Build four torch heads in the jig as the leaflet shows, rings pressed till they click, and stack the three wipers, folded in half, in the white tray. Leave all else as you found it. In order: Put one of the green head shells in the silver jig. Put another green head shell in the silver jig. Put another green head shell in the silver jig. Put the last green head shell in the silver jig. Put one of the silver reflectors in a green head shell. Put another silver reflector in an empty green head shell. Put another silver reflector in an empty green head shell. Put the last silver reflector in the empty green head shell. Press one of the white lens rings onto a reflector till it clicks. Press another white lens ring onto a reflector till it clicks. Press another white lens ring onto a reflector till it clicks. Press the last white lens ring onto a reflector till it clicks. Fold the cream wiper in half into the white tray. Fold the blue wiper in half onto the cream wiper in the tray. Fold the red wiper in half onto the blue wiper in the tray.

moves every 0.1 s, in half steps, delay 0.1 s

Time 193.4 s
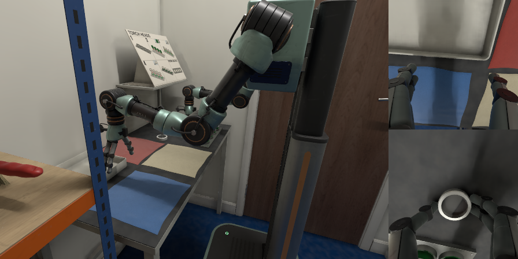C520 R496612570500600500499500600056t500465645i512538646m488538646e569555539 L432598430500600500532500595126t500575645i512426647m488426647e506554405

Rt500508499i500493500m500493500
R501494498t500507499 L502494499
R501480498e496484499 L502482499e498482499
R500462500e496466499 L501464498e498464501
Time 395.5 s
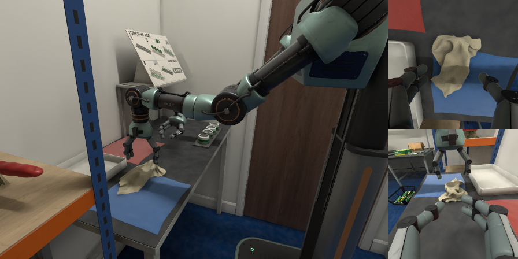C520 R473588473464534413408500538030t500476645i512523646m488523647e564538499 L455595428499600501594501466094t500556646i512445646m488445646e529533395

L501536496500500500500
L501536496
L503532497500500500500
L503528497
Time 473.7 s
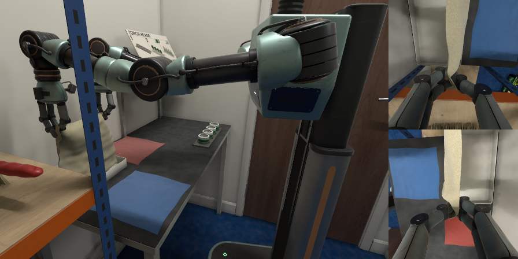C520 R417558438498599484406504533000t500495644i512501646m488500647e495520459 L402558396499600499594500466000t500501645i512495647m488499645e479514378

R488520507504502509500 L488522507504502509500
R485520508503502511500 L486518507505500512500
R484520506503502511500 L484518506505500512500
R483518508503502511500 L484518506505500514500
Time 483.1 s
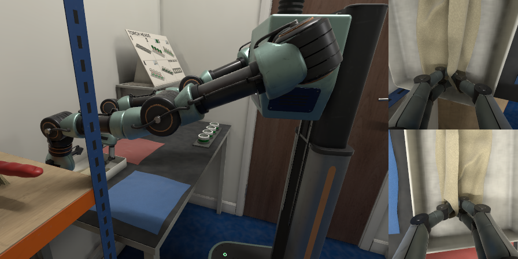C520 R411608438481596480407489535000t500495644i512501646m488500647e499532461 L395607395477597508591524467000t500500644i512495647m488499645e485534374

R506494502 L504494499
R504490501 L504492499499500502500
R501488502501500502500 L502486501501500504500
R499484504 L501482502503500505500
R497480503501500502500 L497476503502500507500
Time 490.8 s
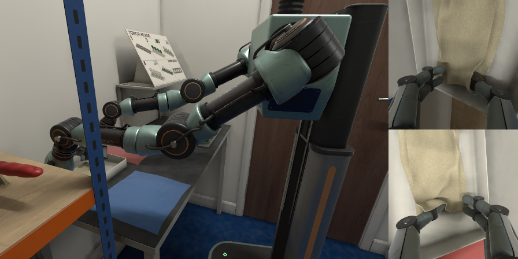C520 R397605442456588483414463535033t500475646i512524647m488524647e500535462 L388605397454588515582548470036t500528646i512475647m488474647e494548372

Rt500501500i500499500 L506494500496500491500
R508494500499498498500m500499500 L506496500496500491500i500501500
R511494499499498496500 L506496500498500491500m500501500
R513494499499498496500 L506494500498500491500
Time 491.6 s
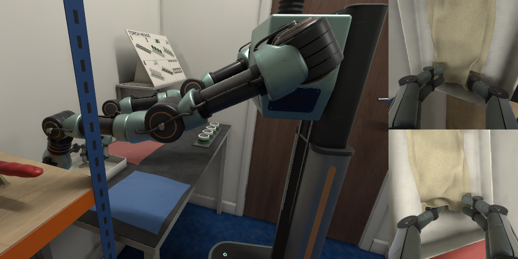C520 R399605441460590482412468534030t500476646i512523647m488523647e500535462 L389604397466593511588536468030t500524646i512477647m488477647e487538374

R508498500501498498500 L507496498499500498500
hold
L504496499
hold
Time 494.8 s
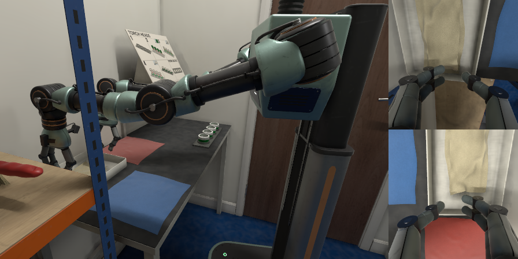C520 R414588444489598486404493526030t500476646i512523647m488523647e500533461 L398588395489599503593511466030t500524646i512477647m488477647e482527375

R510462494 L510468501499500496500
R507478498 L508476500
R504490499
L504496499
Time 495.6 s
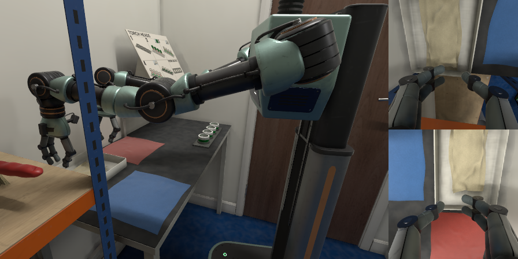C520 R415581443492599487404496526030t500476646i512523647m488523647e499531460 L399581395492600502594509466030t500524646i512477647m488477647e482526376

R505498503t500497500i500503500m500503500 L506498502500498500500t500503500i500497500m500497500
R506502508502498499500 L509500506
R507506514502496499500 L515506514499496498500
R508510523504494499500 L523510523499492496500
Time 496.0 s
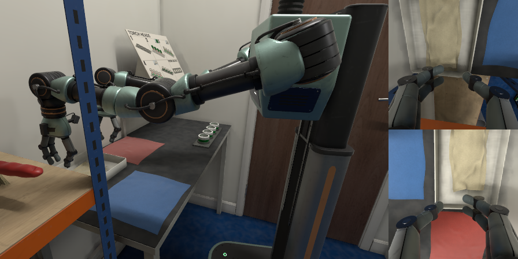C520 R415581444493599487403496525035t500473646i512525647m488525647e499531460 L399581396492600502594508467034t500526646i512475647m488475647e482526376

R512514534505492497500 L529512533499490496500
R513518543507492496500 L535516540500488494500
R514522547507490496500 L540520544498484491500
R514522547507488498500 L539522546498484491500
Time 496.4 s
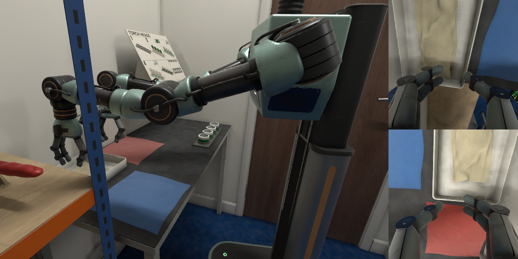C520 R417585451496600491402497520036t500473646i512526647m488526647e499533463 L405585403496600501597504475036t500527646i512474647m488474647e484529380

R514522549509488498500 L539522546500484492500
R515522545509490496500 L538520543500484494500
R514520541507490496500 L537518541500486494500
R511516536505492497500 L532514535500488494500
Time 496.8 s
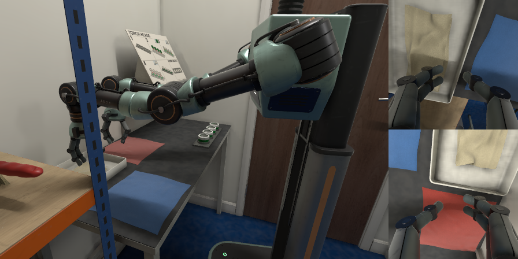C520 R420590462499600497401499511036t500473646i512526647m488526647e500536466 L413590413502600500599498487036t500527646i512474647m488474647e487530386

R509510527504494499500 L524510525499492496500
R507506519504496499500 L517506515499494498500
R506502508 L511502507
hold
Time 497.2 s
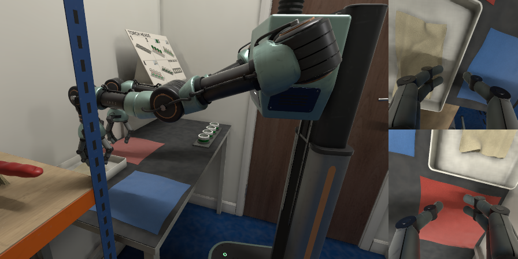C520 R421593467500600500400500507036t500473646i512526647m488526647e501537469 L417593418505600499600495493036t500527646i512474647m488474647e488530389

hold
L505498497
hold
hold
hold
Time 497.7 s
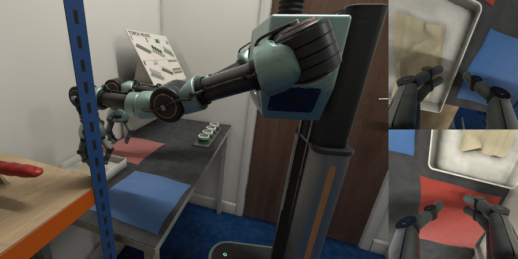C520 R421593467500600500400500507036t500473646i512526647m488526647e501538469 L417593418505600499600495493036t500527646i512474647m488474647e488530389

hold
R501498498
L505498497
hold
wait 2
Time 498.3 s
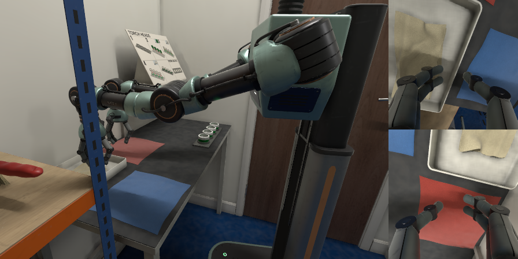C520 R420593467500600500400500507036t500473646i512526647m488526647e501537469 L417593418505600499600495493036t500527646i512474647m488474647e488530389

B499502499
B495508495
B489517490
B482526485
L508494492502500501500 B477534481
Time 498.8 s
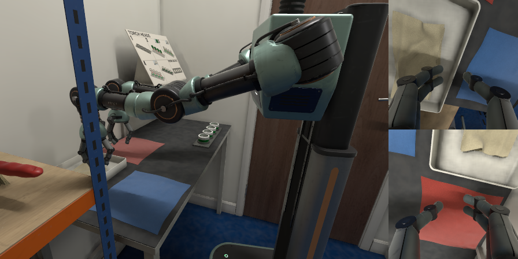C520 R423594467500600500400500508036t500473646i512526647m488526647e503537466 L418594418505600499600494492036t500527646i512474647m488474647e490530387

R506494493 B473541477
B470547474
B467552471
B465555469
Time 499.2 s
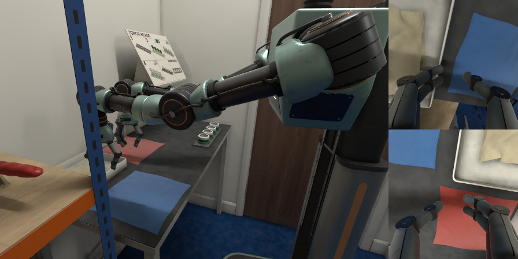C520 R436593458500600500401500515036t500473646i512526647m488526647e516537453 L428593410505600499599495485036t500527646i512474647m488474647e497530374

B464557467
B465555468
B465555469
B466553470
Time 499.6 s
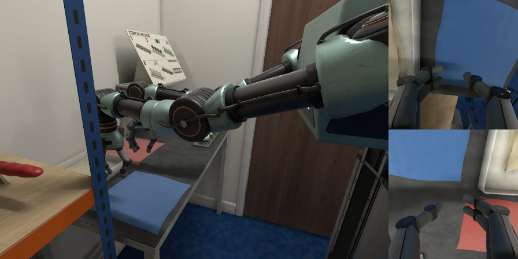C520 R452593445500600500403500524036t500473646i512526647m488526647e531537433 L440593398505600499597495476036t500527646i512474647m488474647e505530356

B469548472
B473541476
B477536480
B482528484
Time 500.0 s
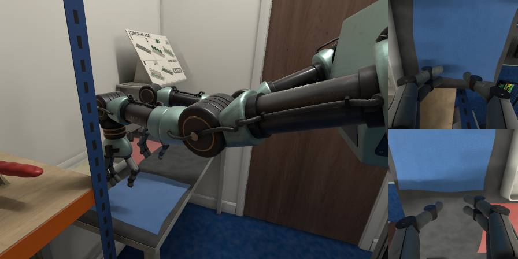C520 R465593432500600500405500533036t500473646i512526647m488526647e543537414 L449593386505600499594495468036t500527646i512474647m488474647e510530340

B487519489
B493509494
hold
hold
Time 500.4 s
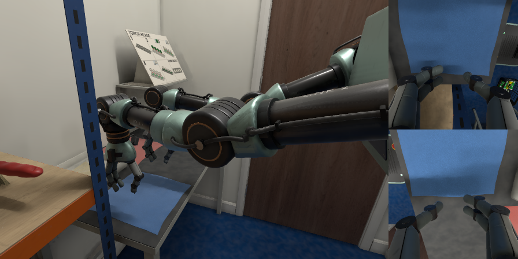C520 R471593427500600500407500536036t500473646i512526647m488526647e548537406 L453593381505600499593495464036t500527646i512474647m488474647e512529333

hold
hold
hold
hold
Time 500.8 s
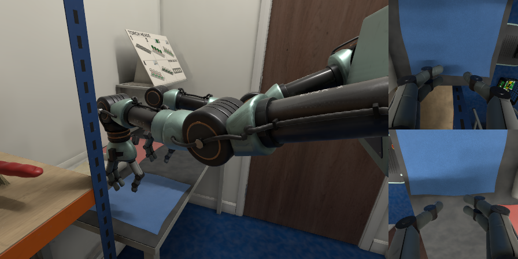C520 R471593428500600500407500536036t500473646i512526647m488526647e548537406 L453593382505600498593495464036t500527646i512474647m488474647e512530333

hold
hold
hold
hold
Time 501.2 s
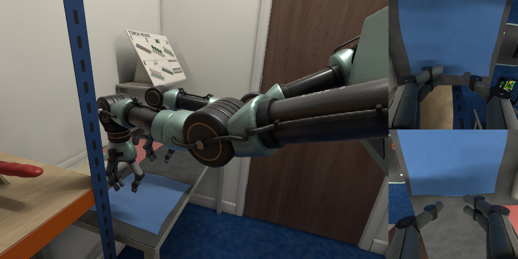C520 R471593428500600500407500536036t500473646i512526647m488526647e548537406 L453593382505600498593495464036t500527646i512474647m488474647e512530333

R503502497 L503502495
R503510495 L504510493501500502500
R503520490 L503520490501500504500
R501528488501500502500 L501528488500500506500
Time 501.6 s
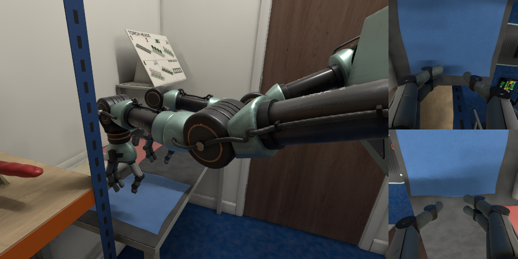C520 R471594427500600500407500536036t500473646i512526647m488526647e548537406 L453594382504600499593495464036t500527646i512474647m488474647e513531332

R502532486 L500534485500500508500
R504534486 L499534487500500508500
R503530490 L499530489500502506500
R502526494499500502500 L500526492
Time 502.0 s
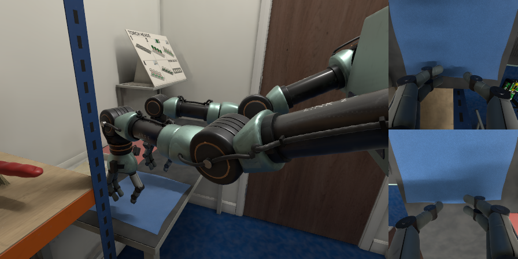C520 R470602425499600501407499536036t500473646i512526647m488526647e549538404 L452602379499600499593500464036t500527646i512474647m488474647e516537331

R501520496 L502522494501500502500
R503518497 L503518497
R504516499 L505518497
R504514499 L503514497
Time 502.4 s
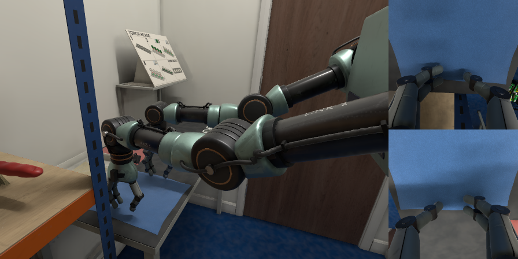C520 R470607424499600500407498536036t500473646i512526647m488526647e548538404 L452608379498600499593502464036t500527646i512474647m488474647e516539330

R504510499 L503510497
R502506499 L502506499
R504504499 L502504499
R504502499 L503502497
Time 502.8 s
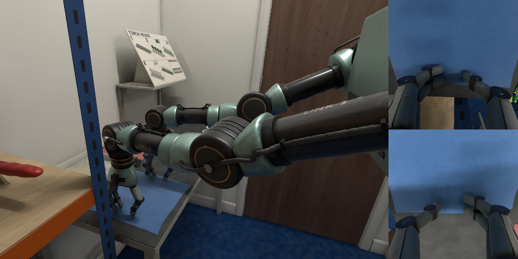C520 R470610424499600500407499536036t500473646i512526647m488526647e547536405 L452611379498600499593502464036t500527646i512474647m488474647e515537330

R504504499 L505502497
R504502499 L505502497
L502500499
R505500497 L503500497
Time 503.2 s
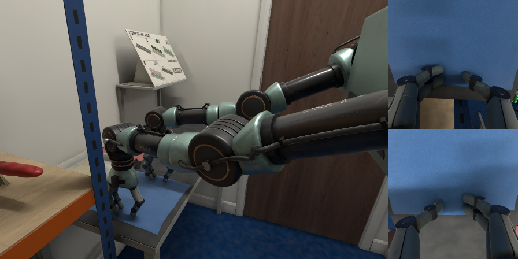C520 R470612424498600500407498536036t500473646i512526647m488526647e547535405 L452612379498600499593502464036t500527646i512474647m488474647e515537330

hold
hold
hold
Rt500505500i500494500m500495500 Lt500495500i500506500m500506500
hold
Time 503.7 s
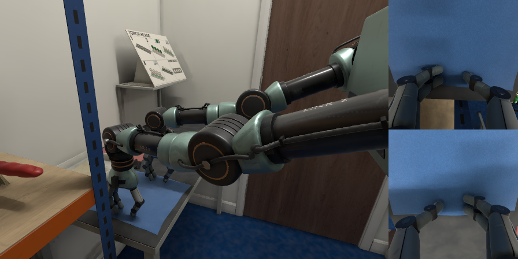C520 R470612424498600500407498536036t500473645i512526647m488526647e547535406 L452612379497600499593502464036t500527646i512474647m488474647e515537330

Rm500495500 Lt500495500
Rt500506500i500494500m500495500 L502500499t500494500i500506500m500506500
Rt500506500i500494500m500495500 Lt500494500i500506500m500506500
Rm500495500 Lt500497500i500506500m500506500
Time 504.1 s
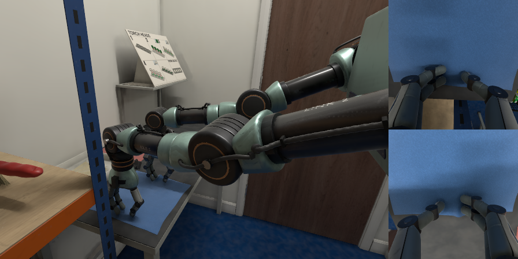C520 R470612424499600500407499536028t500476646i512520647m488521647e547535406 L452612378498600499593502464026t500523646i512480647m488480647e514536330

Rt500502500i500494500m500495500 Lt500500499i500506500m500506500
Rt500501499i500494500m500495500 Li500506500m500506500
Ri500494500m500495500 L501500498i500506500m500506500
Ri500494500m500495500 Li500506500m500506500
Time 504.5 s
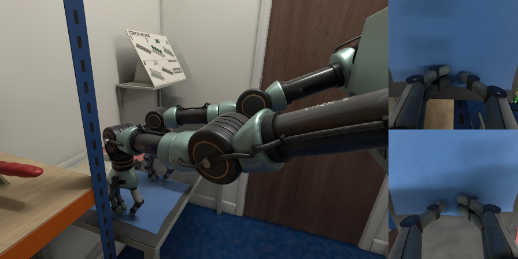C520 R470612424499600500407499536020t500478646i512514647m488516647e547534406 L452612379498600499593502464018t500522646i512487647m488487647e514536330

Ri500494500m500494500 Li500506499m500506499
Rt500501500i500494500m500494500 Li500507499m500506499
Ri500494500m500494500 Li500507499m500506499
Ri500493499m500493499 Lm500505500
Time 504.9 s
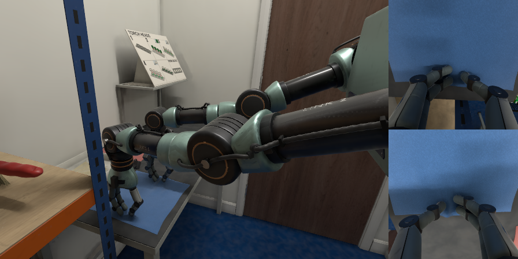C520 R470612424498600500407498536014t500478645i512508647m488512647e547535406 L451612379497600499593502464013t500522645i512491647m488493647e514536330

Ri500494499m500492499 Li500506499m500504500
Rt500506498i500495498m500493497 Lt500501500i500482499m500481500
Rt500518493i500488493m500486493 L505498497t500506500i500473498m500479500
Rt500529486i500481488m500479488 L505496497499500498500i500469497m500478500
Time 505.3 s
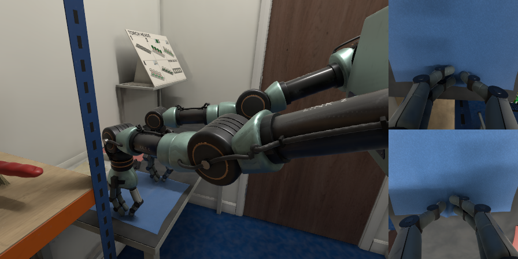C520 R470612424498600501407498536008t500479646i512501646m488507647e547535406 L452612379497600499593502464010t500522645i512494647m488496646e515536330

Rt500527486i500481488m500480489 L502494499t500506500i500480498m500485500
Rt500520489i500486492 L502492499499500498500t500505500i500497500m500491500
Ri500486492 L503492497t500502500i500505502m500496500
Rt500518490m500484491 L503492497501500498500t500496500i500501502m500504500
